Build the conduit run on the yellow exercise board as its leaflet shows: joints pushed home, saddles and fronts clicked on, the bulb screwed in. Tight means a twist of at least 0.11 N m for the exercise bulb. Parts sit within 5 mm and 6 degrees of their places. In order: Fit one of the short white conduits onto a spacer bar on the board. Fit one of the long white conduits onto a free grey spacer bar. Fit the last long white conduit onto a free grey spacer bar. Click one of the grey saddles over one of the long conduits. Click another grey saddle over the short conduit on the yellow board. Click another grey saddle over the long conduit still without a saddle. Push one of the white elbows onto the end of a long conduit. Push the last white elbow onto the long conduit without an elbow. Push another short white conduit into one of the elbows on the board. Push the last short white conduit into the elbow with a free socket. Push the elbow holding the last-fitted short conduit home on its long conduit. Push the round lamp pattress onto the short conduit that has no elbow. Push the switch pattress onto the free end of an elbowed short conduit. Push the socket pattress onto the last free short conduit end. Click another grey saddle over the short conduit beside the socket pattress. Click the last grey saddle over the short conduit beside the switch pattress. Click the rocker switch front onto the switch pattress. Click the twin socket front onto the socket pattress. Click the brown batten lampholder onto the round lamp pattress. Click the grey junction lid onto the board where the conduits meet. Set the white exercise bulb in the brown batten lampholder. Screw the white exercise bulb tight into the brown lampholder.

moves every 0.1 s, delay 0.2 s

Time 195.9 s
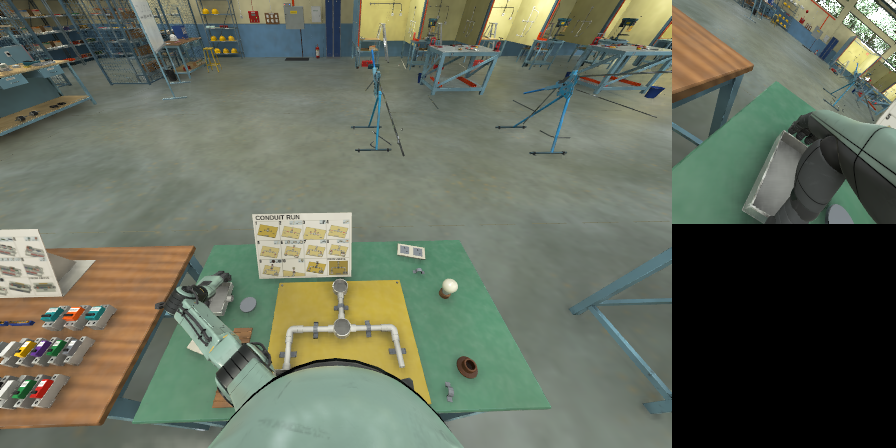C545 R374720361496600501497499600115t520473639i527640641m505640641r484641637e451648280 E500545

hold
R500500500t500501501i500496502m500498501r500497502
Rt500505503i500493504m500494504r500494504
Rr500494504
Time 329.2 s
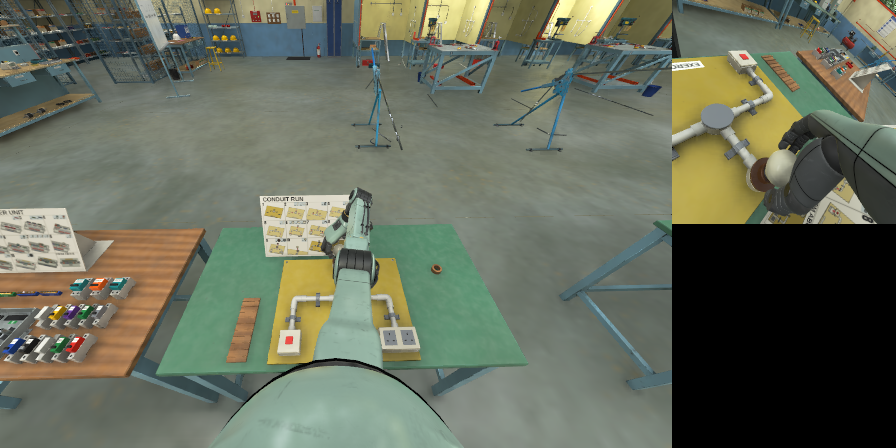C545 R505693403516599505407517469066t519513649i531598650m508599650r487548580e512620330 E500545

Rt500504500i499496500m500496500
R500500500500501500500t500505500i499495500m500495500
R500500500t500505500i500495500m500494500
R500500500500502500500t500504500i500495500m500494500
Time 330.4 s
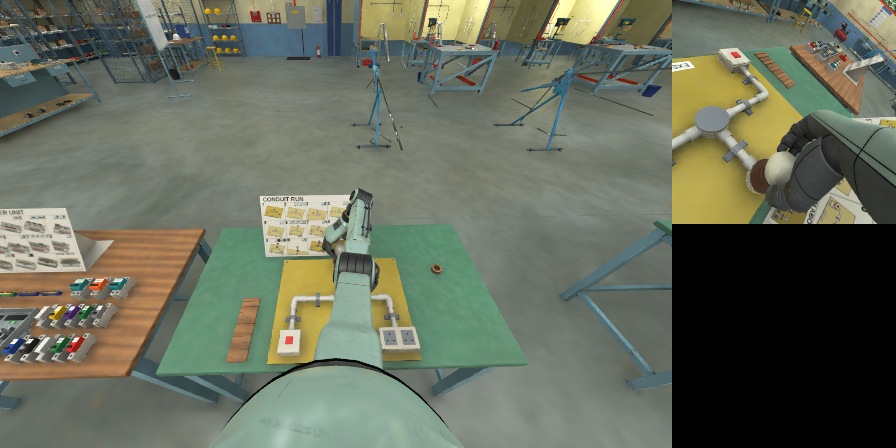C545 R504693404517599503403517482050t519520649i531589650m508590650r487548578e512624328 E500545

R500500502500537500500r500500497
R500500502500538500500r500500497
R500500502501539500500r500500497
R500501502501539500500
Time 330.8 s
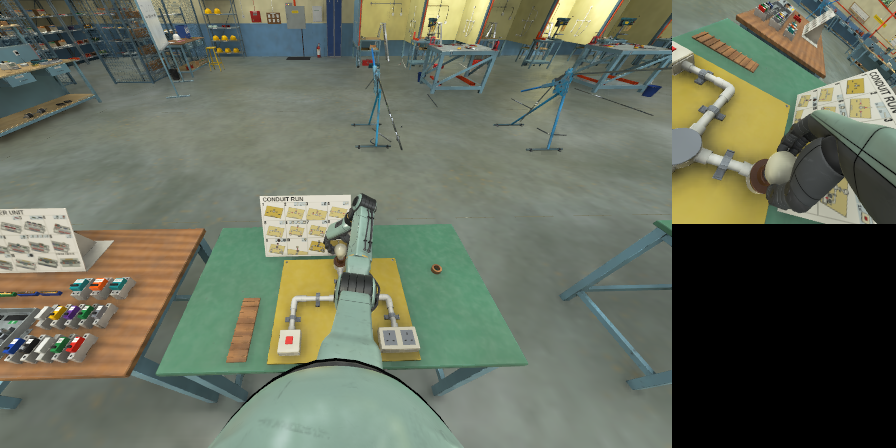C545 R505693404516598493407518533049t519520648i531588650m508589650r487548574e512636318 E500545

R500500501500538500500r500501497
R501500501500537500500
R501501502501537500500r500501497
R501501501500536499500
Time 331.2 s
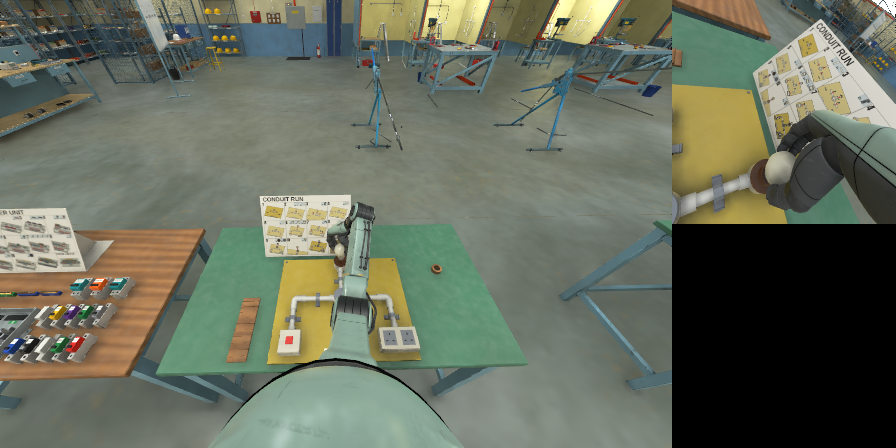C545 R505693405510598486441517579049t519520649i531588650m508589650r487549570e510646308 E500545

R501500500500536499500r500501498
R502501501500536499500
R502501500500536500500
R502500500500536500500r500501499
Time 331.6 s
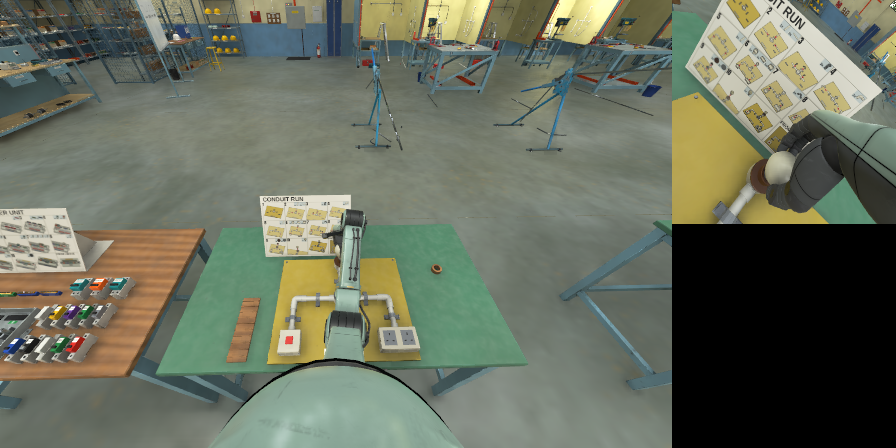C545 R505693405501599483493517598049t519520649i531588650m508589650r487550568e506651302 E500545

R501501500500536499500
R501501499499536499500
R501501499499536499500
R501501499499536499500
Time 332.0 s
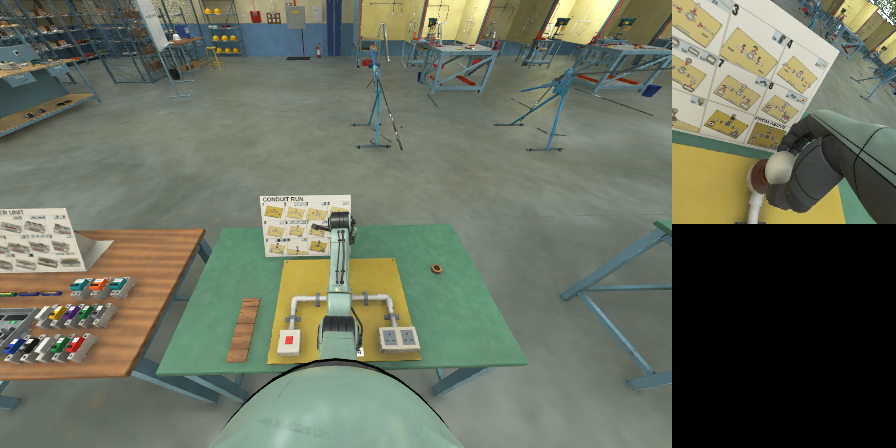C545 R505693405491598485546517587049t519520649i531588650m508589650r487551567e501652301 E500545

R501501498499536499500
R501501498499537499500
R501501498499538499500
R500501498499538500500
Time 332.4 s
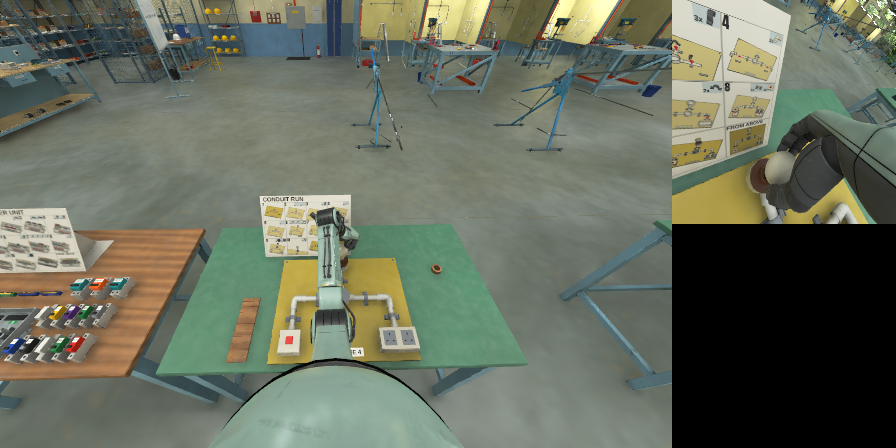C545 R506693405484599493585517550049t519520649i531588650m508589650r487551567e497648306 E500545

R499501498499538500500
R499501498498538500500
R499501498498537500500
R499500498499534500500
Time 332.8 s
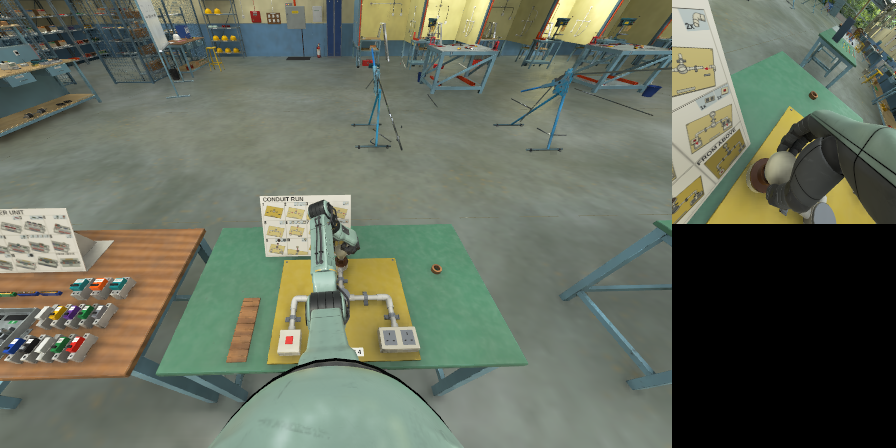C545 R506693405483598502598518494049t519520649i531588650m508589650r487551567e494639316 E500545

R499500498500530500500
R500500499500521500500
R500500499499509500500
hold
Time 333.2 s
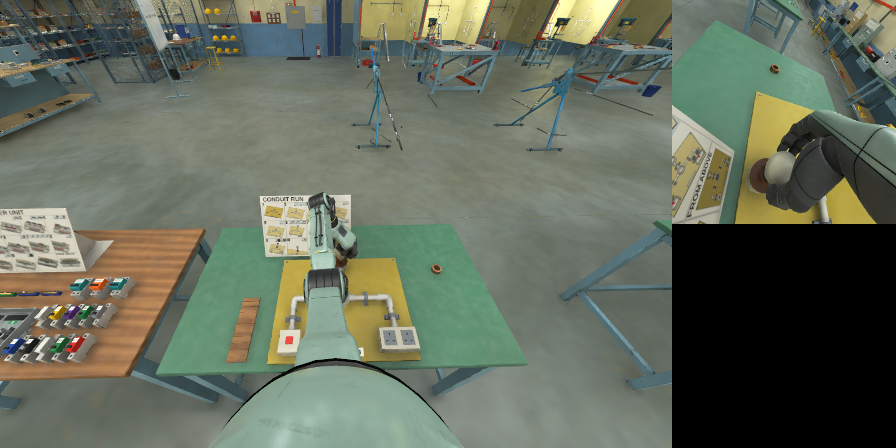C545 R506693404485598509586517452049t519520649i531588650m508589650r487551567e493629324 E500545

R500500500
hold
R500500500500499500500t501507500i500497500m500497500
Rt499500500i500499500m500499500
R500501500500499500500t500499500i500501500m500501500
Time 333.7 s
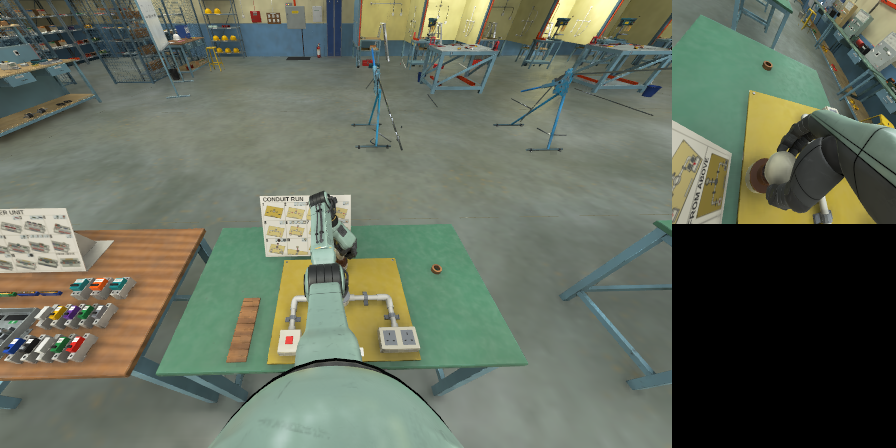C545 R506693404485599509585517451049t520520649i531588650m508589650r487551567e494629325 E500545

R500501500500498500500
Rt500500499i500501500m500501500
R500500500500499500500t500499500i500502500m500502500
R500499501500494500500t500495500i500505500m500505500r500500501
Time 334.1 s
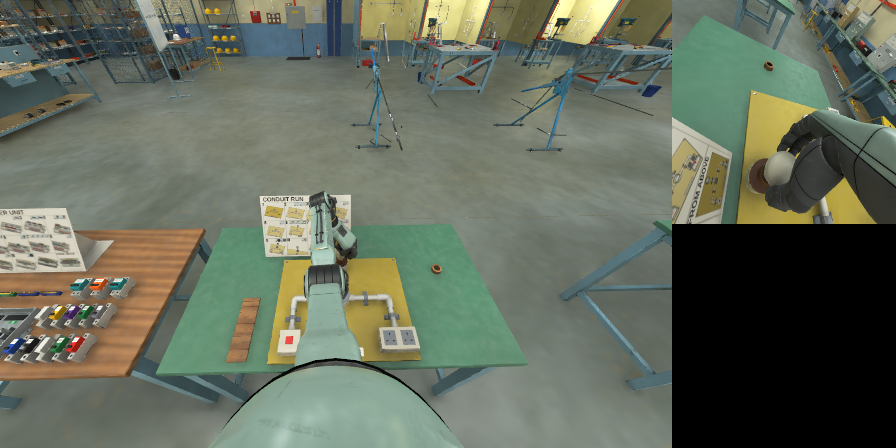C545 R506693404485599508587517453053t520518649i531590650m508590650r487551567e494629324 E500545

R500499501500485499500t500493500i500508500m500508500r500498506
R500500500500476498500t500496500r500497509
R499501501500468498500t500499500i500504500r500498509
R499500501500463498500t500501500r500499506
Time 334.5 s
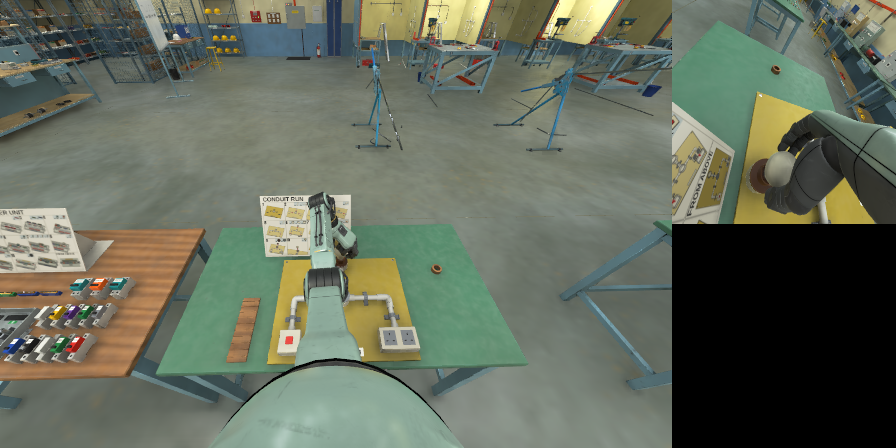C545 R506693404485599506593516467064t520513648i531596650m509597650r487550570e493634320 E500545

R500500501500461498500i500501500r500500504
R500500501501461498500
R500500501501461499500
R499500500501461499500
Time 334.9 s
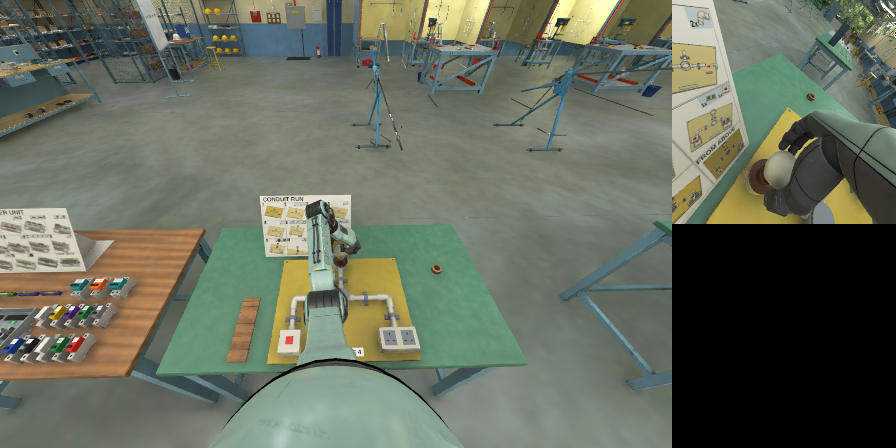C545 R506693405487599497596513523066t520513648i531598650m509599650r487548579e494646309 E500545

R499500500502462499500
R499501500502464499500
R499500500502465499500
R500500500502465500500
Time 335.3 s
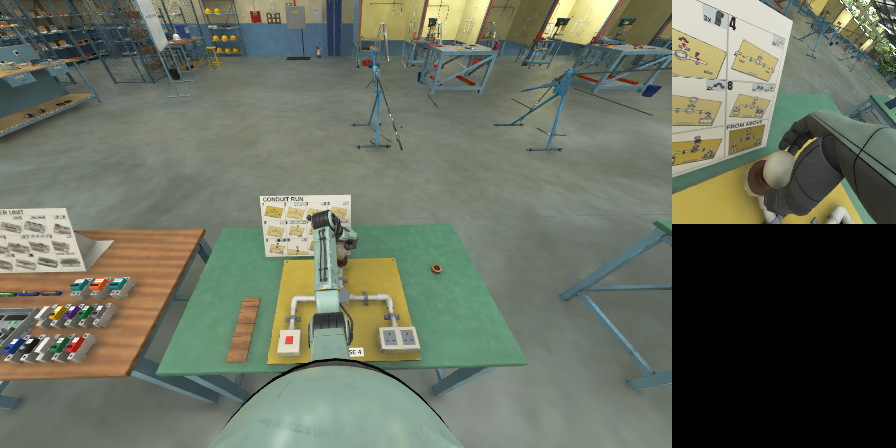C545 R505693405493599492567511573066t519513648i531598650m509599650r487548579e498653299 E500545

R500500500502465500500
R500500500502466501500
R500500500501466501500
R500501499501466501500
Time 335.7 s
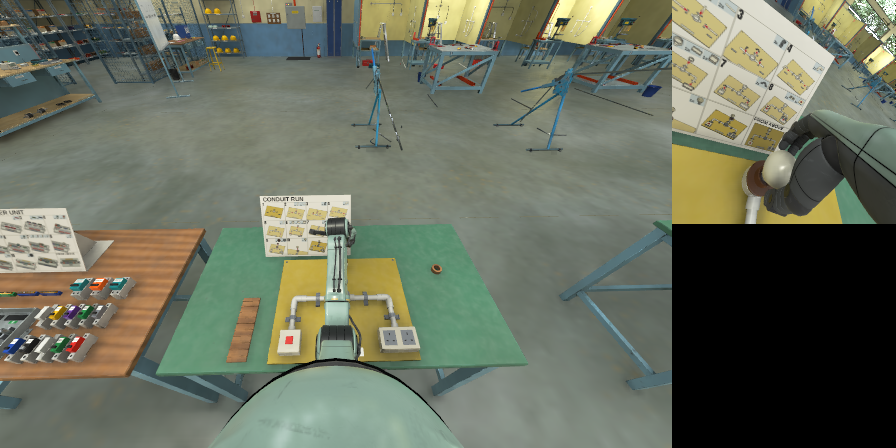C545 R505693405499600492520508598066t519513648i531598650m509599650r487548579e503655295 E500545

R499501499502466501500
R500500500502466502500
R500499500501466502500
R500500500501465502500
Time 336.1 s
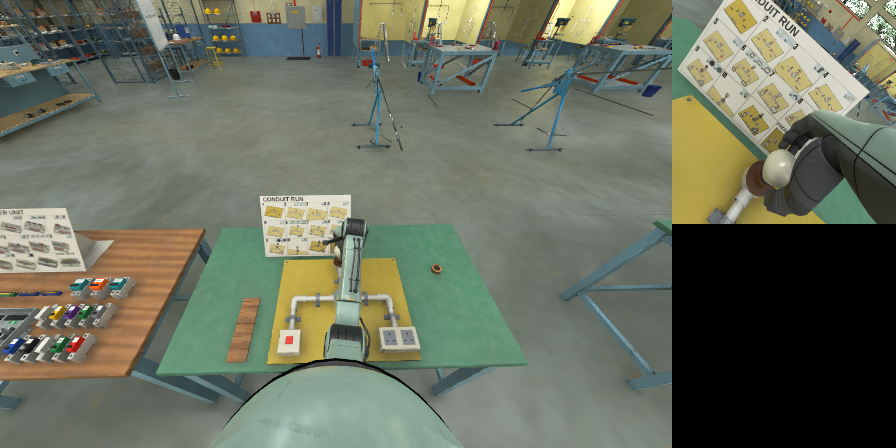C545 R505693404503600495468506595066t519513648i531598650m509599650r487548579e509654298 E500545

R500500500500464502500
R501500499500464502500
R500499499500466502500
R501499500500469502500
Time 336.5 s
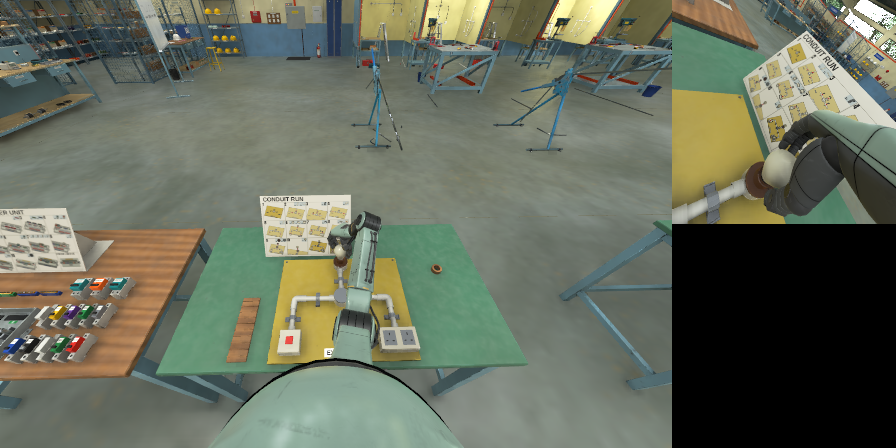C545 R505693405503600498424504565066t519513648i531598650m509599650r487548579e514646308 E500545

R501499500500470502500
R500499499500472502500
R500499500499476501500
R500499500499479501500
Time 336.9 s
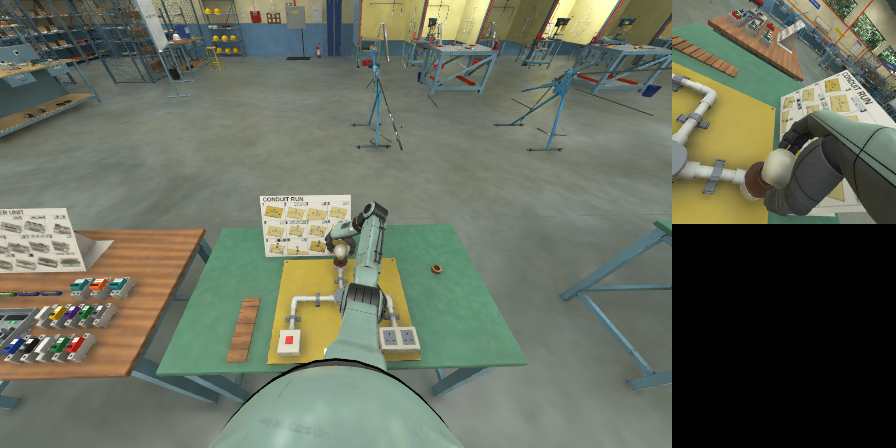C545 R505693404501600500402501522066t519513648i531598650m509599650r487548579e518633320 E500545

R500499500500486501500
hold
hold
Rt500501500i500499500m500499500
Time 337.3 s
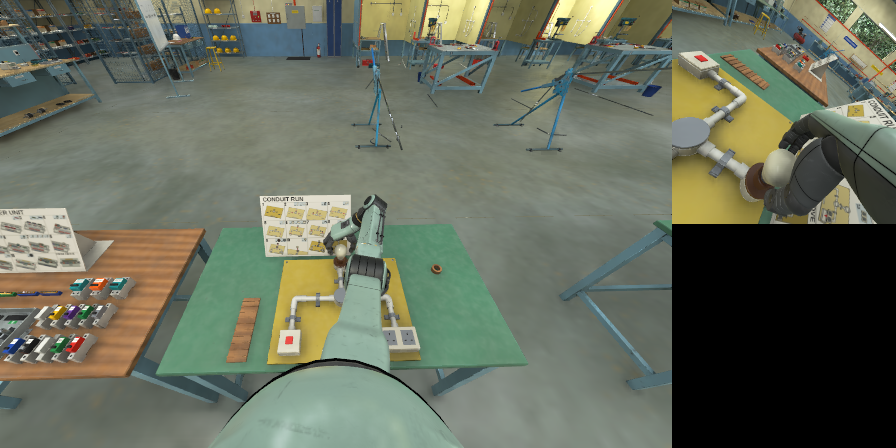C545 R505693404500600500400500496066t519513648i531598650m509599650r487548579e519622328 E500545

R500500500500501500500t500505500i500496500m500496500
R500500500500502500500t500506500i500495500m500495500
R500500500500502500500i500495500m500495500
Rt500504500i500495500m500495500
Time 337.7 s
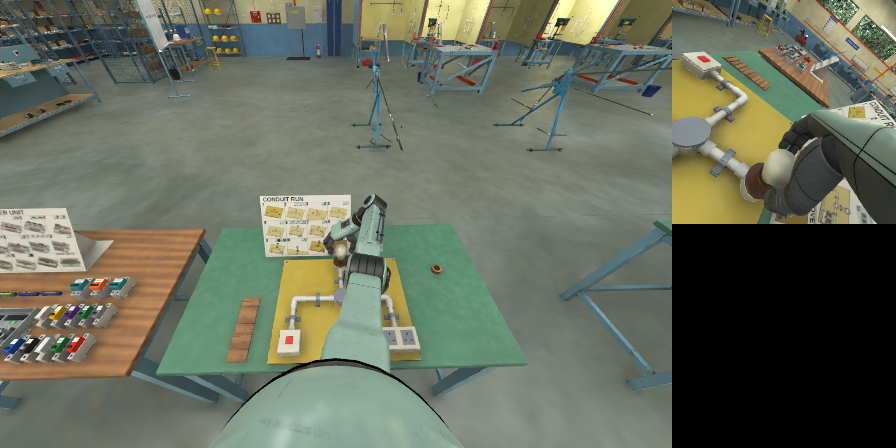C545 R505693404500600500400500497062t520516648i531596650m508596650r487548579e519623327 E500545

R500499500500501500500t500504500i500495500m500495500
R500499500500502500500i500495500m500495500
R500500500500503500500t500499500i500501500m500499500
R500500500500509500500t500504500i500499500m500499500
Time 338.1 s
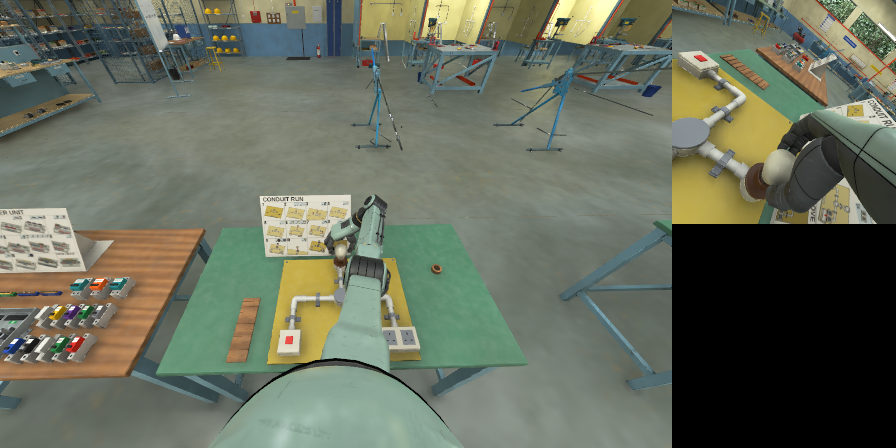C545 R505693404500600500400500499052t520519649i531591650m508591650r487548579e519624327 E500545

R500500500500516500500t501510499i499497500m500497499r500500497
R500500499500522500500t501514498i499493499m499495498r500500496
R500501499500525500500m499494498
R500501499500527500500t501513498i499492498m500493498r500500497
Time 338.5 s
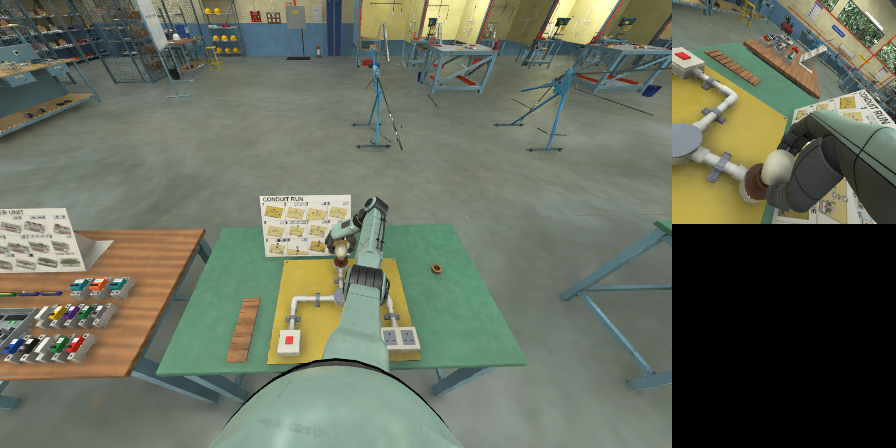C545 R505693404500600500401500517051t519521649i531591650m508590650r487549578e518634319 E500545

R500501500500530500500i500492499r500500497
R500501500500534500500r500500497
R500500500500537500500r500501497
R499500499501536500500i499493499r500501497
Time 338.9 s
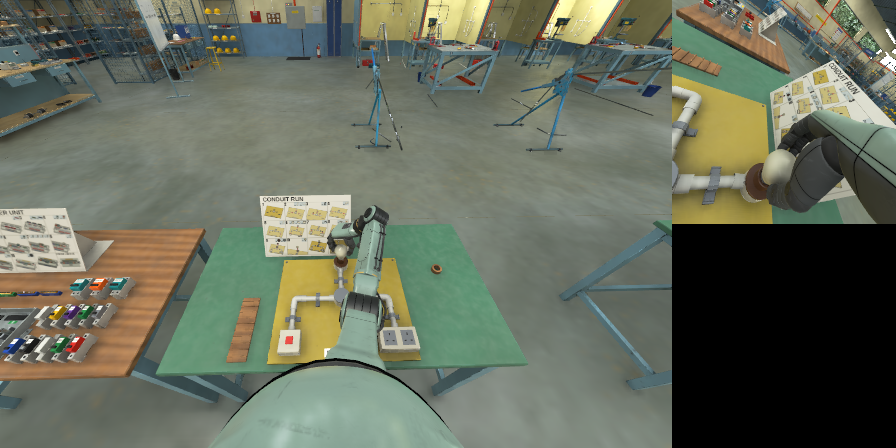C545 R506693404500600499418500558050t519521648i531590650m508589649r487549573e515647306 E500545

R499501499501535499500
R500501500500535499500t502513498r500501497
R500501500500534500500
R499501500500533499500
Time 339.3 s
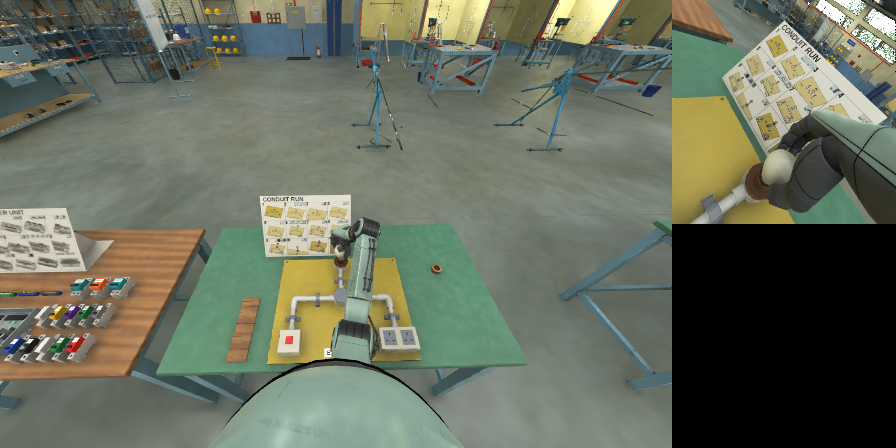C545 R506693404499600500461500592050t519521648i531590650m509589649r487550570e509656295 E500545

R499501500500532499500r500502499
R499501500500528499500
R499501501500523499500
R500501501500513499500
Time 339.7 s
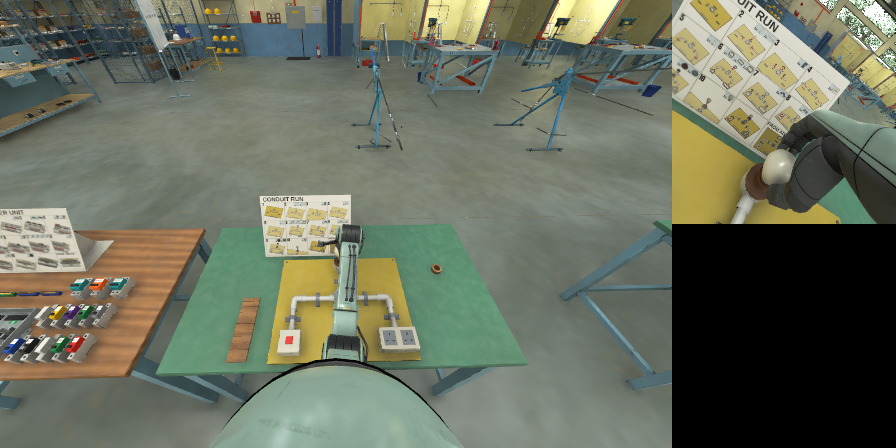C545 R506693404499600500510500599050t519521648i531590650m509589649r487551568e503658290 E500545

R500501500
hold
hold
hold
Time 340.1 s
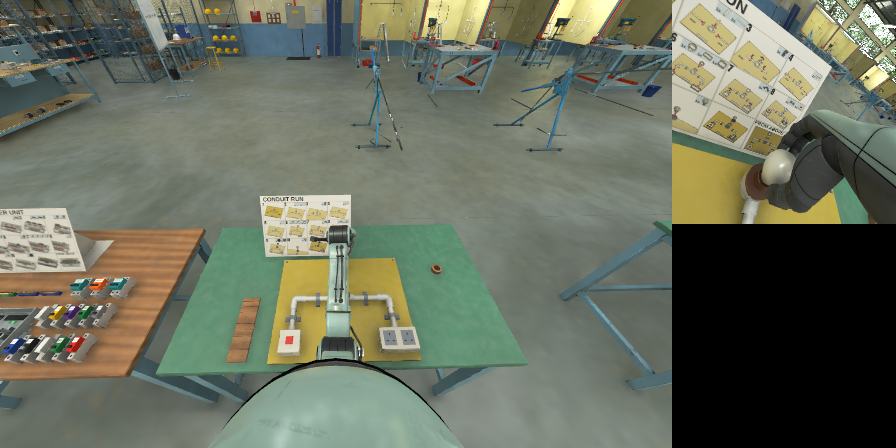C545 R506693404499600501526499597050t519521648i531590650m509589649r487552568e502658290 E500545

hold
R499501500
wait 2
R500502500500501500500
R500502500500507500500
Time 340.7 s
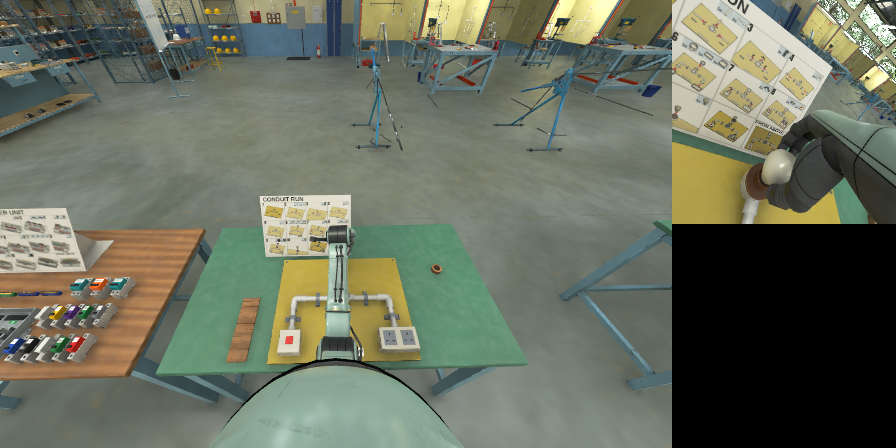C545 R505693404500600501526499597050t519521648i531590650m509589649r487552568e502658290 E500545

R500501499500512500500
R500501499499515500500
R499501500499516500500
R500501500500515499500
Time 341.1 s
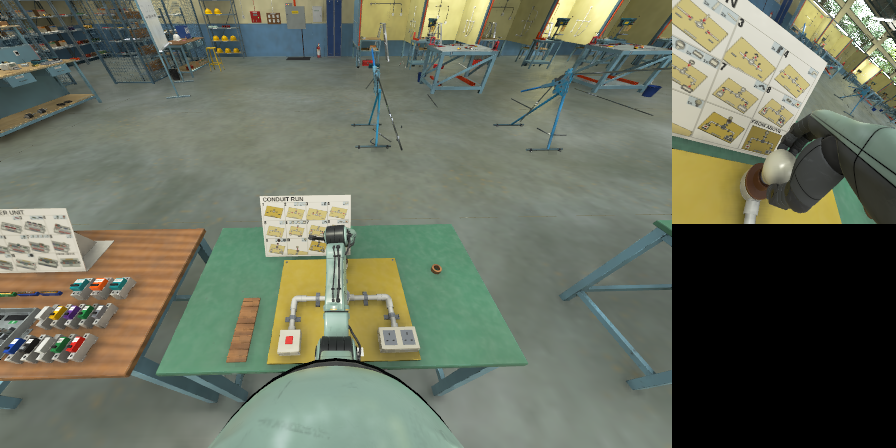C545 R506693404499600501538499593050t519521648i531590650m509589649r487552568e500658291 E500545

R500501499500515499500
R500501499500515500500
R500501500500514500500
R500501500500512500500t503513498m499494499
